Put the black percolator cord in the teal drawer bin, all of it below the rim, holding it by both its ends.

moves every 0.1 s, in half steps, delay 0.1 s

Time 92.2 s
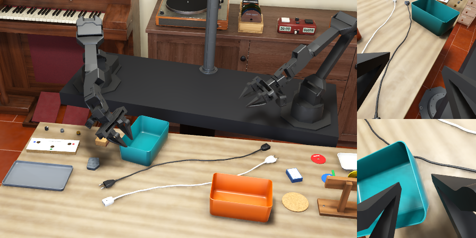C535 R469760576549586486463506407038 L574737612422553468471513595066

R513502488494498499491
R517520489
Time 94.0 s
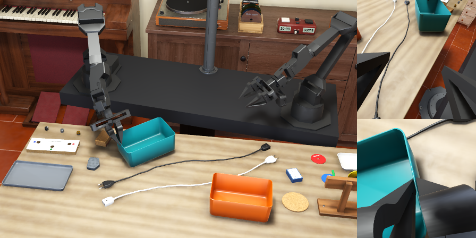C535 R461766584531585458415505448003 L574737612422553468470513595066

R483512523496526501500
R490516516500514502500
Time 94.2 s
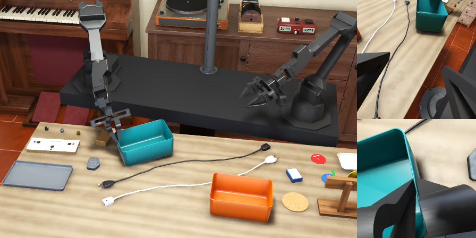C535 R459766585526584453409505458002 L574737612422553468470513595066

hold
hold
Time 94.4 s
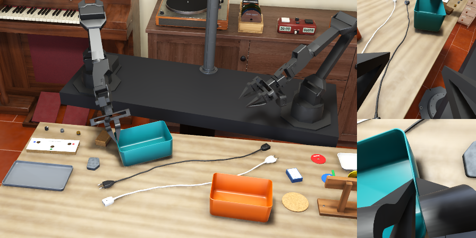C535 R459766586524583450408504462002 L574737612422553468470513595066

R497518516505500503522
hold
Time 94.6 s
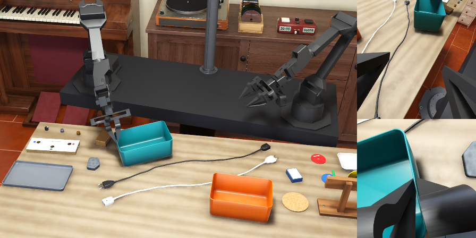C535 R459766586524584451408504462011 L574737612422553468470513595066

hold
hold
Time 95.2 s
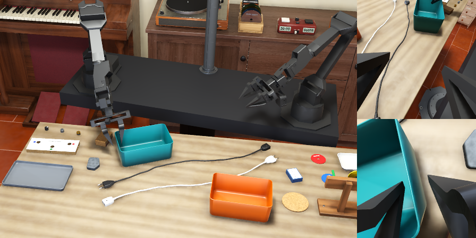C535 R458769588523586454408504462041 L574737612422553468470513595066

R492396498492492500511 L504496493500498500496
R491390486489482502500 L508498489502496498500
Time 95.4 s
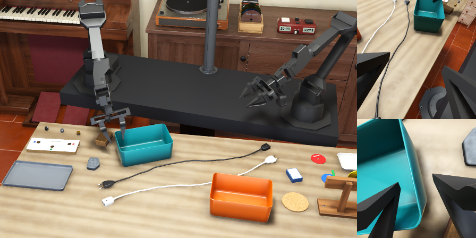C535 R458764590524586456409504460052 L574738612422554468471513595064

R489394465485470505507 L517504485507494497496
R489408447482458507500 L526512481509490496500
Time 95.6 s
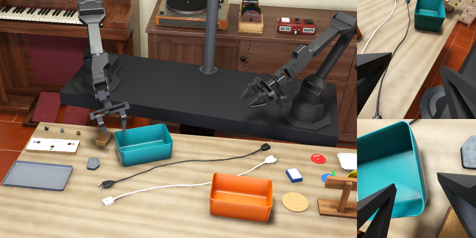C535 R457759589525586456412502453059 L575738612423555468470512595060

R489428432482448507500 L533520478510488492500
R490448422482444509500 L537528477513486488500
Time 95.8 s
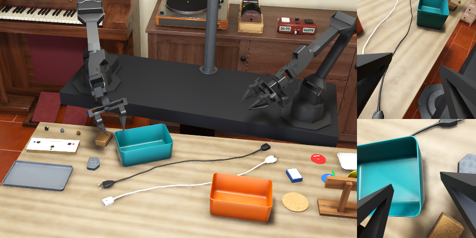C535 R457754587528586457418498443059 L577739611424557468468510594060

R490472420484440509500 L540532476513486484500
R490484418484438509500 L542538474514486480500
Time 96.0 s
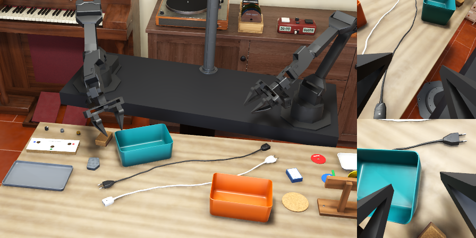C535 R456752580534585459432492427059 L580742609428561468464506593060

R490492418484438509500 L544544474517486479500
R490500418483438511500 L544546474517486475500
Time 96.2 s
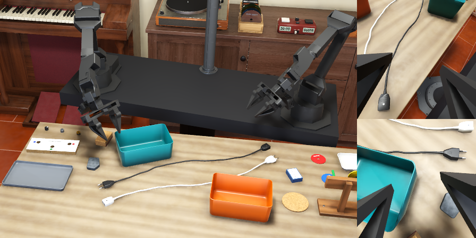C535 R456753576537585462443489418059 L583745608432566468461505592060

R490508418481438510500 L544548474520484473500
R490516418481436510500 L542550474520484471500
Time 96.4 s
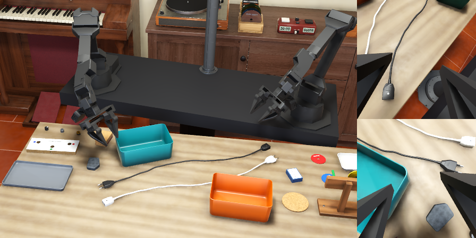C535 R455754570541585467459484410059 L587750606438572469458502591060

R490524418481436510500 L539548471519484469500
R486530420483438511500 L537548471519484469500
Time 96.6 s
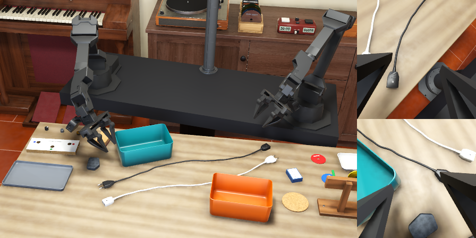C535 R455758564544585471478479405059 L591755605446579472454500589060

R486532421483440511500 L535548470517486467500
R486530430486446509500 L530544472517488469500
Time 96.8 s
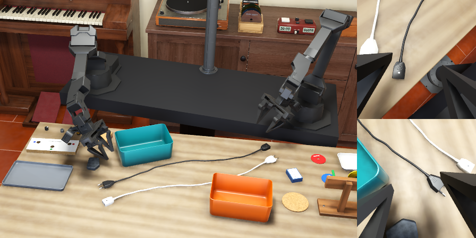C535 R454762559546586476495476403059 L594760604454585475450498586060

R486526438486452509500 L526538473514490472500
R489514453489466506500 L517524477508492479500
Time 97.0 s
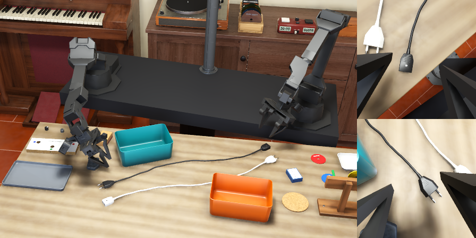C535 R453766554547586481511473404059 L597764602464591479447499585060

R492498470489480504500 L506510481
hold
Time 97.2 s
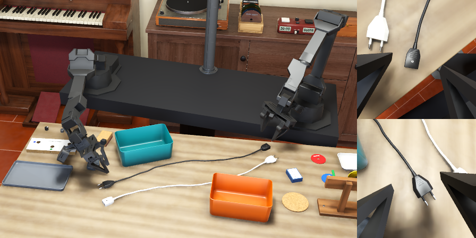C535 R452770551547587485522472406059 L599767601471594481445499583060

hold
R499476487494500499491 L492492488498498502497
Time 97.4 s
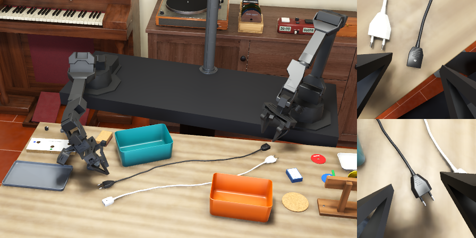C535 R452770550547587485523472407059 L600768601471594481445500584060

R506490489494498499500 L490502488497498504500
R516506491494494499477 L486514489497496505497
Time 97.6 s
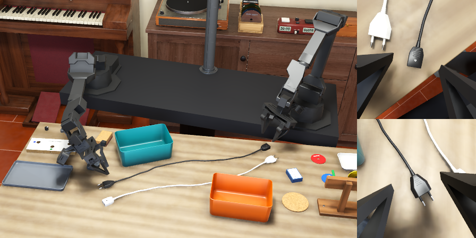C535 R452770550547587485523472407051 L600768601472594481445500583057

R527524495494490499500 L484528489494494507500
R540536496492488498493 L485540493494494507497
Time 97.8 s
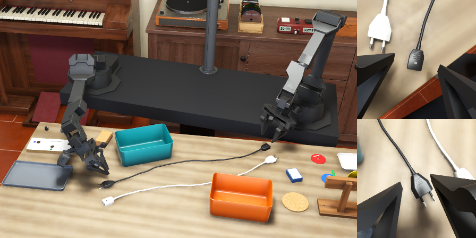C535 R452773550547587486524472407036 L599769600471594480444500583055

R542538496492488498500 L488546500
R537536497 L489546502
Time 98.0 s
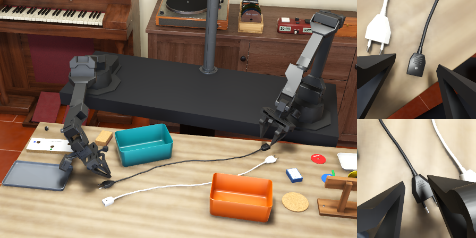C535 R455777550547587486527471408029 L598772599470593478442500581052

R525530497 L491540502
R513520497 L494534501500500502500
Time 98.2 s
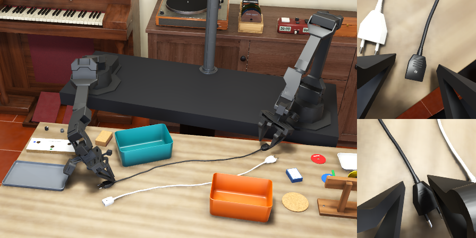C535 R457782551547587487529471409029 L597776600469593478442500581052

R507506493 L496522501
R507506495
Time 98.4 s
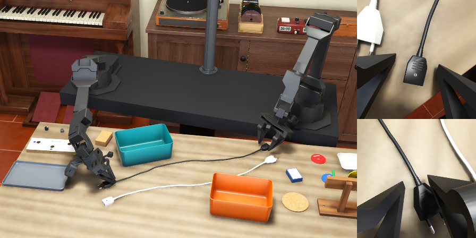C535 R458783550548587487529470409030 L597779600469593478442500582052

R507506497498498500497
R507506497498498502497
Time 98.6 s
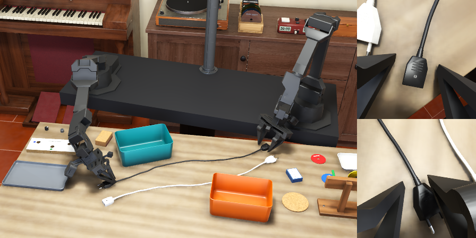C535 R458783550548587487529470409030 L597780600469592478442500581052

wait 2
R507504495
hold
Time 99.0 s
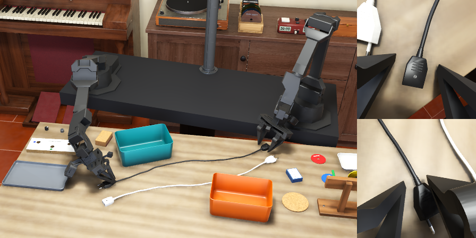C535 R458783550548587487529470409028 L597780600469592478441499581052

hold
R515498497498498502497 L502500502
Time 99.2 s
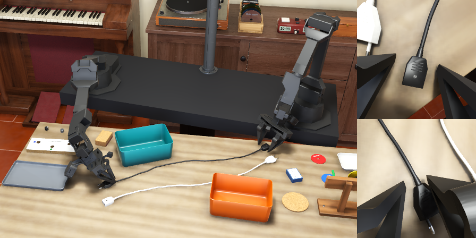C535 R458783550548587487529470409028 L597780600469592478441499581052

R523496497498498502493 L505502505
R529500498 L505502505
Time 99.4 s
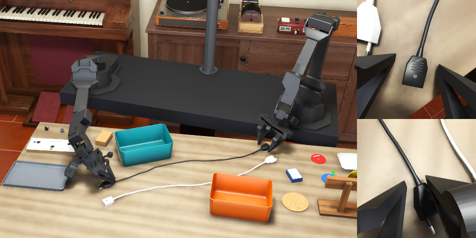C535 R458783550548587487529470409021 L597780600469593478442499581052

R529506500498498502479 L505502505498500502460
R531508500 L502500502498500502460
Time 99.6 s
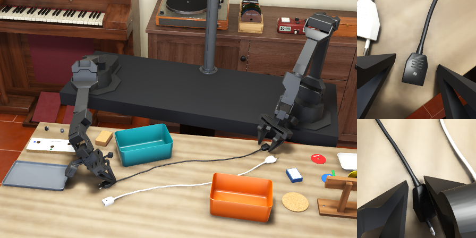C535 R458783550548587487529470409013 L597781600469593478442499581051

R516506501498498502500 L500494500498500502463
R507482504 L498476502
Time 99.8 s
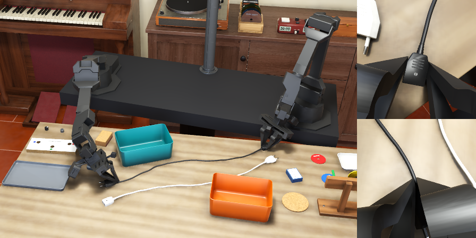C535 R461783550548587486530469410004 L598781601469592478442500581024

R507454506 L496452501497502504500
R504416509498500500500 L488422500497504505500
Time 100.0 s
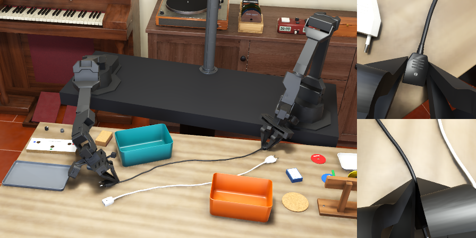C535 R461783550548586486529469410004 L598780601469593478441499581024

R504374509496498499500 L480398496494506509500
R501334506490500498500 L471376492491508512500
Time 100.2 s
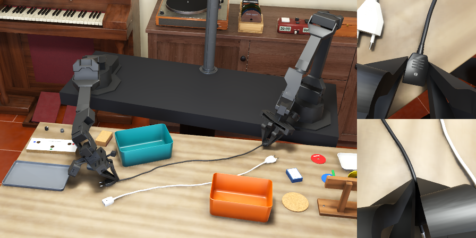C535 R460780552548587489530473409004 L598773602468592479442498581024

R497306505486500497500 L465362491489510514500
R490302510485500495500 L455354491486510518500
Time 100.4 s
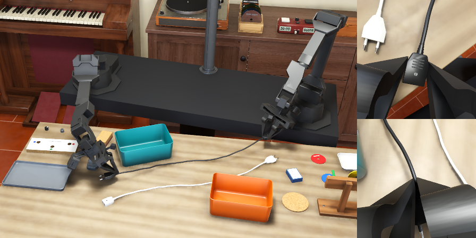C535 R460772553548587489530472409004 L597766602466591478443498582024

R483308515485500495500 L447350491485512521500
R476314519 L434350493482514527500
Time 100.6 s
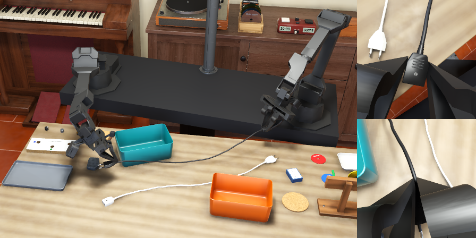C535 R460760554548587488531470410004 L594756601462590477445498584024

R469318522487502493500 L424350494484514529500
R468324526487502493500 L413354494481516531500
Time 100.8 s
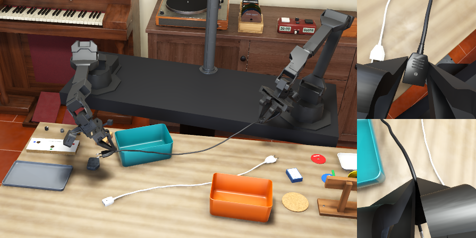C535 R458748557549586487530469410004 L588743601454585475449498586024

R470326526485502493500 L405358495483516533500
R469334530485502495500 L395368495483516533500
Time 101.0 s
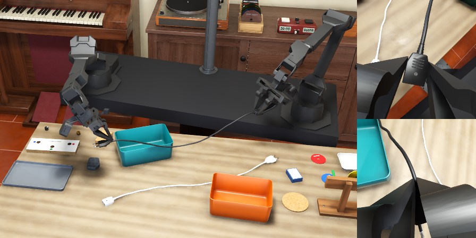C535 R456739559550585486530468410004 L582734601447581474453498588024

R469344532 L385376495483516531500
R468360534 L373392494484516529500
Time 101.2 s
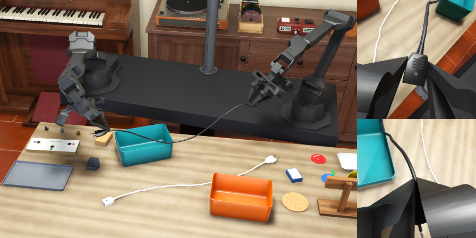C535 R454732561551585486529467410004 L576727600442577473456498590024

R468372534489502496500 L364402496486514528500
R468384534491502496500 L358412495486512526500
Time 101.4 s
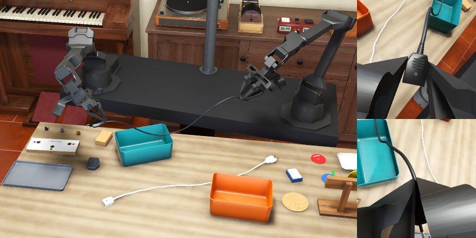C535 R452725563551585485529467410004 L567720600436572473460499592024

R470392535493502496500 L356418495487512524500
R474400536495500497500 L352428494487510524500
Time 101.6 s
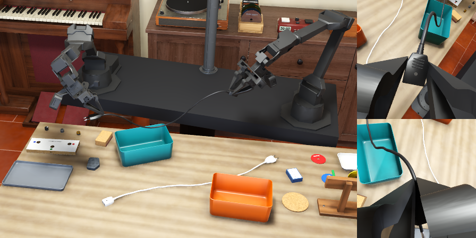C535 R449719566551585486529468410004 L553714599431567473464499593024

R481408535495500497500 L353434492489510522500
R487416534495500497500 L353442492490508520500
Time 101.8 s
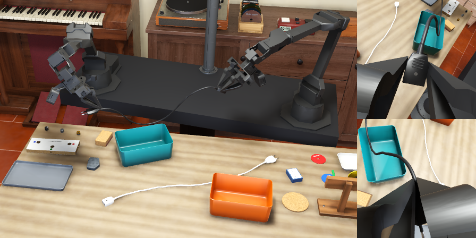C535 R448717568552585487529469409004 L545712599428564473465500594024

R491424533494502499500 L357446491492508519500
R494430529496500499500 L371450492492506519500
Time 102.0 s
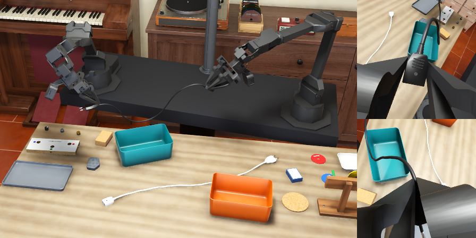C535 R446713571552585488529470409004 L531709598424560474468501595024

R494440527 L393454494492506517500
R496448520 L427460497
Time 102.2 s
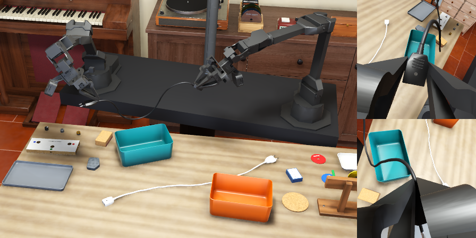C535 R446711573552585490529472409004 L523707597422557474469501595024

R495452513492502498500
hold
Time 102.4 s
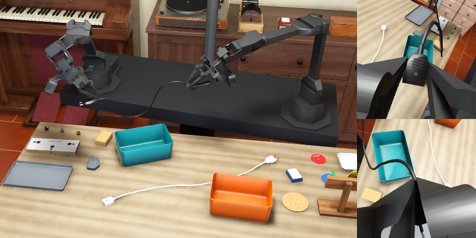C535 R446711573552585490529472409004 L519707597422557475470502595024

R498456510
hold
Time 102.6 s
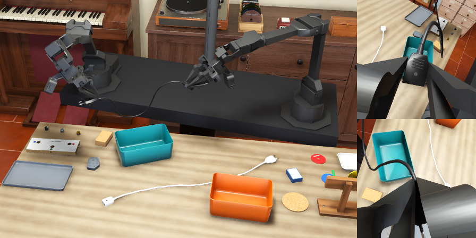C535 R446711573552585490529472409004 L518707597421556475470502595024

R498458508
hold
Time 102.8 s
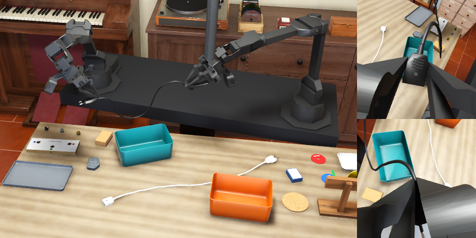C535 R446711573552585491529472408004 L518707597421556475470502595024

hold
R505460507490502498500 L485468501498502512500
R514466511488504498500 L478468496494508517500
R527472516487508495500 L468468487488512526500
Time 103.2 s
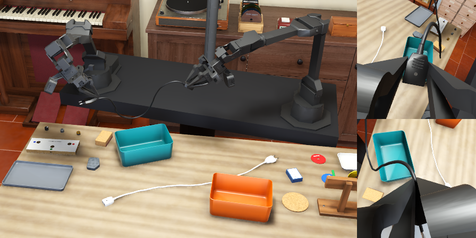C535 R446711573552585490528472408004 L518707597421556475471501596024

R543478521487510493500 L462470476483514533500
R554484523485510493500 L463476464480508537500
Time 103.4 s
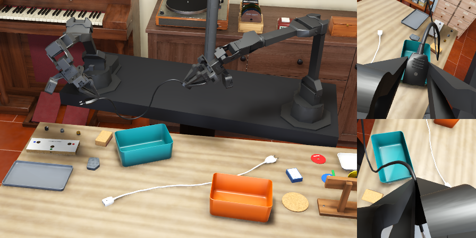C535 R446711574552585489526471408004 L516706597418552477475503597024

R558484524487510493500 L467484463481498531500
R554484523487510493500 L471484463482490527500
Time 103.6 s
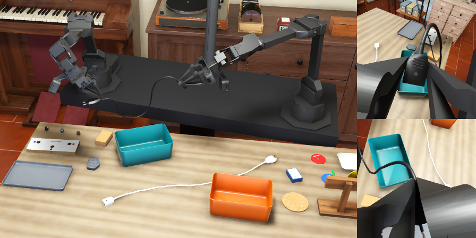C535 R450713575553584486523470407004 L512704595412543478480508598024

R553482521487510493500 L470486465481484523500
R557486522487512493500 L466488464474480517500
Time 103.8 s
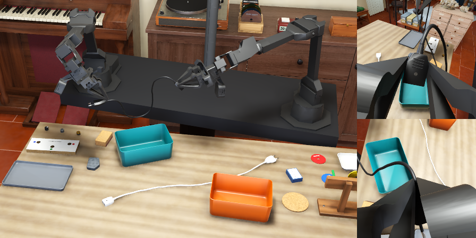C535 R454714576553583483520468407004 L510704592410535475478512597024

R565488524486514491500 L458488467471474512500
R568490524486514491500 L454482468468472508500
